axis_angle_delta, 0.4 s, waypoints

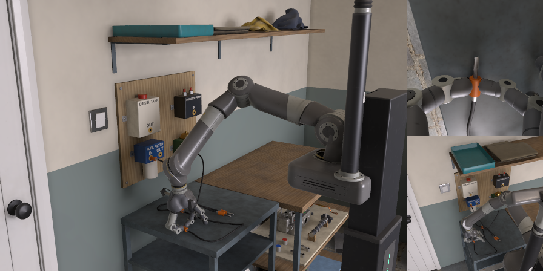R 527 298 811, 5 -15 -99, -5 -99 15, 7, tips 0 -16 157, 30 93 177, 0 14 160, -30 93 177. Camera -529 1396 1600, 63 -73 -26, -76 -65 -1

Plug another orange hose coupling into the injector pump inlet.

position: 0.0 0.0 -0.2; rotation: -0.92 0.24 -0.30 0.7; gripper: 0.0; thumb: 0.0 0.9 -0.7; index: 0.0 0.1 -0.1; middle: 0.0 -1.2 -0.6; ring: 0.0 0.0 -0.1
